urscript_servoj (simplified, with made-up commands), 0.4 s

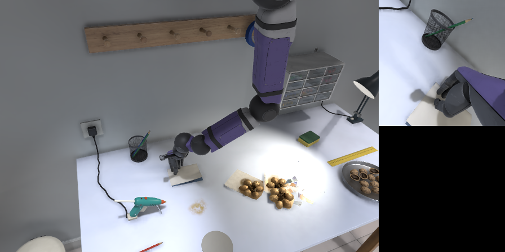R joints -24 -15 78 39 -49 45, 254 -12 16, -12 17 -98, 58 -79 -21, 8, tips 15 34 122, 21 57 122, 4 58 122, -13 60 119, -28 62 108. Torso joints 492. Base. Camera 10 738 904, 19 -76 -63, -96 -27 4
servoj([-0.4209, -0.2670, 1.3546, 0.6849, -0.8604, 0.7781])
rq_move(233)
set_thumb([0.015, 0.034, 0.122])
set_index([0.021, 0.057, 0.122])
set_middle([0.004, 0.058, 0.122])
set_ring([-0.013, 0.060, 0.119])
set_little([-0.028, 0.062, 0.108])
set_torso([0.492])
set_base([0.000, 0.000, 0.0000])

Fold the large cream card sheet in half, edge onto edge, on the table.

servoj([-0.4269, -0.2674, 1.3401, 0.6697, -0.8575, 0.7983])
rq_move(214)
set_index([0.022, 0.065, 0.123])
set_middle([0.004, 0.064, 0.124])
set_ring([-0.013, 0.061, 0.119])
set_little([-0.028, 0.063, 0.108])
set_torso([0.491])
set_base([0.000, 0.000, 0.0005])
